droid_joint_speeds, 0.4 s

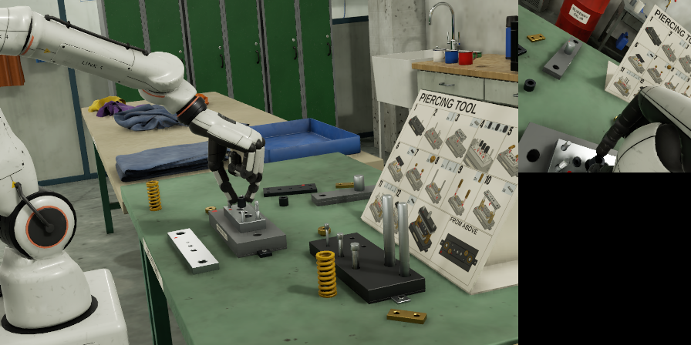R joints -22 -23 137 -46 46 47, 466 95 90, 1 1 -100, 96 -27 1, 4, tips 21 47 176, 22 81 178, 9 64 89, -15 60 80, -31 59 72. Torso joints 397. Base. Camera 128 -1206 469, 27 93 -24, 95 -30 -9

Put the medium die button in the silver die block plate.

[-0.01, 0.00, 0.01, -0.02, 0.00, 0.01, 1.00, 0.000, 0.000, 0.000, 0.000, 0.000, 0.000, 0.000, 0.000, 0.000, 0.000, 0.000, 0.000, 0.000, 0.000, 0.000, 0.000, 0.000, 0.000, 0.000]
